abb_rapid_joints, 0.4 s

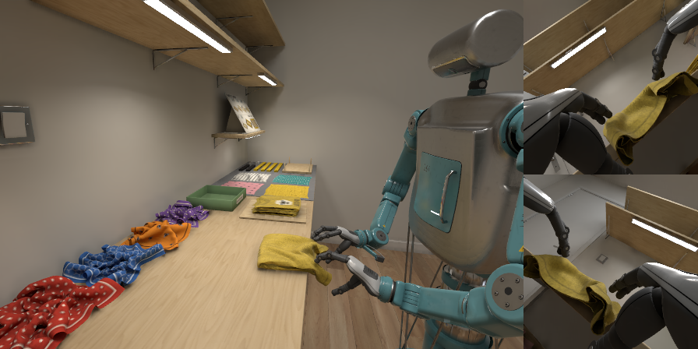R joints 10 29 -64 89 -109 -50 132, 423 -75 773, 82 30 -49, 46 17 87, 91, tips 15 -7 125, 21 100 126, 4 100 125. L joints 30 33 -93 88 -89 -69 129, 426 76 772, 82 -29 -49, -46 17 -87, 91, tips 15 7 124, 21 -100 125, 4 -100 125. Torso joints 300. Base. Camera 548 762 1220, 10 -97 -22, -99 -11 1
T_ROB_R: MoveAbsJ [9.8,29.4,-63.6,89.3,-109.2,-50.3,132.3], vmax, fine, tool0;
T_ROB_R: g_MoveTo 91.5;
T_ROB_R: Set_thumb [14.9,-6.8,124.5];
T_ROB_R: Set_index [21.4,99.6,125.9];
T_ROB_R: Set_middle [4.3,99.7,125.4];
T_ROB_L: MoveAbsJ [30.0,32.5,-93.1,88.5,-89.4,-69.0,129.0], vmax, fine, tool0;
T_ROB_L: g_MoveTo 91.4;
T_ROB_L: Set_thumb [14.8,6.6,124.2];
T_ROB_L: Set_index [21.1,-99.8,125.4];
T_ROB_L: Set_middle [4.3,-100.0,125.2];
Set_torso [300.5];
Set_base [0.0,0.0,0.0];

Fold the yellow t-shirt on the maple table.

T_ROB_R: MoveAbsJ [13.5,26.4,-63.1,85.4,-108.1,-47.9,132.8], vmax, fine, tool0;
T_ROB_R: g_MoveTo 91.3;
T_ROB_R: Set_thumb [15.0,-6.8,124.6];
T_ROB_R: Set_middle [4.3,99.9,125.4];
T_ROB_L: MoveAbsJ [32.3,29.7,-91.5,84.6,-87.8,-66.0,130.2], vmax, fine, tool0;
T_ROB_L: g_MoveTo 91.2;
T_ROB_L: Set_thumb [14.9,6.9,124.1];
T_ROB_L: Set_index [21.0,-99.7,125.5];
T_ROB_L: Set_middle [4.4,-100.2,125.2];
Set_base [-0.1,0.0,0.0];
